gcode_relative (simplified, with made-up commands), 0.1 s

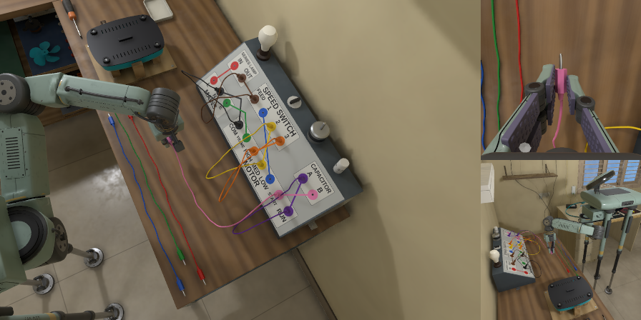R 627 167 90, 1 17 -98, 100 7 2, 13. Base. Camera 531 -303 1008, 26 31 -91, 88 -46 10

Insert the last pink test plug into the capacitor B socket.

G91 G1 X9.2 Y-23.8 Z14.5 A-4.2 B-1.9 C-1.1 S8.0
